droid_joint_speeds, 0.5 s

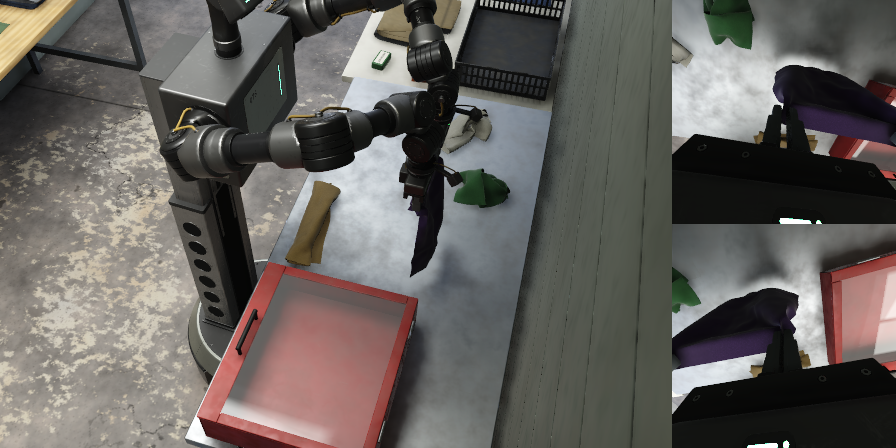R joints 118 8 -115 88 -70 29 -14, 555 -94 300, 0 0 -100, 4 -100 0, 3. L joints 118 8 -115 89 -69 28 -8, 548 88 299, 0 0 -100, 3 -100 0, 9. Torso joints 839. Base. Camera 798 -1168 1545, -25 59 -77, 93 36 -3

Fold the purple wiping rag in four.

[-0.15, 0.10, 0.07, 0.39, 0.07, -0.29, 0.30, 0.99, -0.16, 0.08, 0.06, 0.37, 0.07, -0.29, 0.30, 0.93, 0.000, 0.000, 0.000, 0.000]
